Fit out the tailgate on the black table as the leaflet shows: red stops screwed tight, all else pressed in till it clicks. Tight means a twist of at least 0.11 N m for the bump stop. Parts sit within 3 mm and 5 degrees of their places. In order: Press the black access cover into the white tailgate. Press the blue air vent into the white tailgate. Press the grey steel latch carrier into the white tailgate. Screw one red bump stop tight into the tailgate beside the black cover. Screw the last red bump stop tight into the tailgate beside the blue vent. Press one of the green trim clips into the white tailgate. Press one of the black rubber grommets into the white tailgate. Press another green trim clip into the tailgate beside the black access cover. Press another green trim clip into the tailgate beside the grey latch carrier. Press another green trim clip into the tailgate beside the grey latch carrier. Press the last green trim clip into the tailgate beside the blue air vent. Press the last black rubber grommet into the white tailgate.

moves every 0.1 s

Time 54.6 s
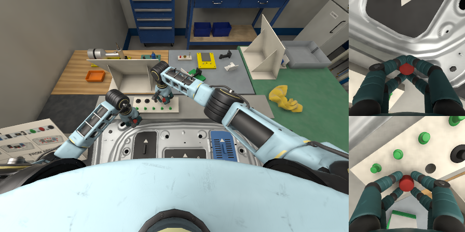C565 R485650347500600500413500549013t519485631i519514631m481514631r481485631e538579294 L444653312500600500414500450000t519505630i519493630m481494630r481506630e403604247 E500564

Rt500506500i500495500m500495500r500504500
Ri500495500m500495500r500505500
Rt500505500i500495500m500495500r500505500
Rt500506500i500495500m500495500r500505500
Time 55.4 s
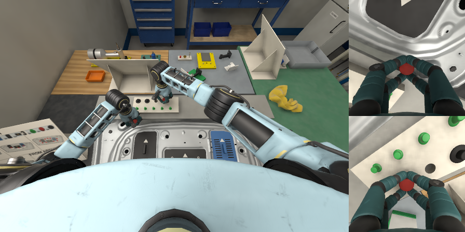C565 R485649347500600500413500549000t519494630i519506630m481506630r481493630e538579294 L444653312500600500414500450000t519505630i519493630m481494630r481506630e403604247 E500564

Rt500508496i500488493m500487494r500513494
R501494498501500500500i500488494
R501486498
R503477498
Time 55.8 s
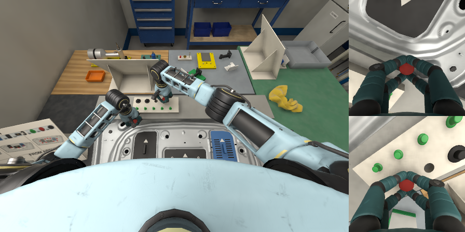C565 R485647347500600501413500549000t519494630i519506630m481505629r481494629e539579294 L444653312500600500414500450000t519505630i519493630m481494630r481506630e403604247 E500564

R507469497500498500500
R519470494500493500500t499508497i500488494m500488495r500512495e532498509
R538477488499486500500t499509496i500486493m500487494r500513494
R555488484499480500500t499511495i500484491m500485492r500515492
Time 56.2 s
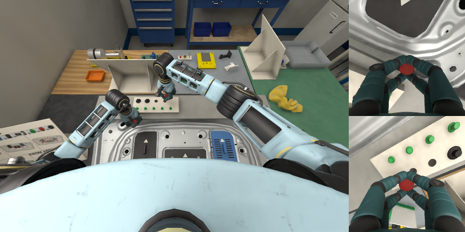C565 R492638345500600501408499540000t519494630i519506630m481505630r481493630e550579297 L444653312500600500414500450000t519505630i519493630m481494630r481506630e404604247 E500564

R564496480499477500500i500483491m500484492r500516492
R567502480499475500500
R567504479499475500500
R566506479499475499500
